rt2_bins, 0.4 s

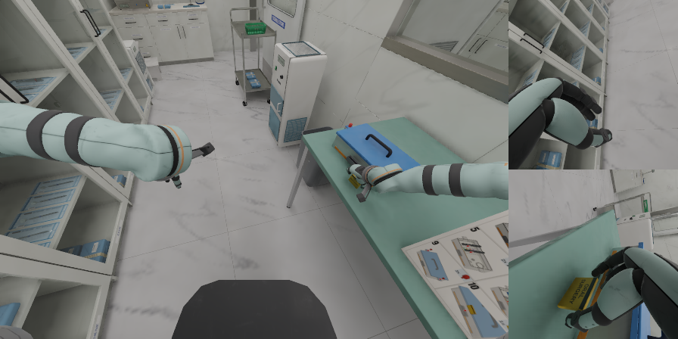R 528 -401 33, 16 -42 -90, 94 35 0, 41, tips 13 2 105, 13 76 106, 5 37 62. L 387 205 227, 0 0 -100, -64 -76 0, 24, tips 12 -21 105, 18 -57 105, 4 -57 105. Base. Head 0 44. Camera 141 -1 581, 62 0 -78, 0 -100 0

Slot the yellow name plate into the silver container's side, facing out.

0 128 128 128 128 128 128 152 128 132 128 128 124 128 128 128 128 128 128 128 128 128 128 182 128 128 128 128 128 128 128 128 128 128 128 128 128 128
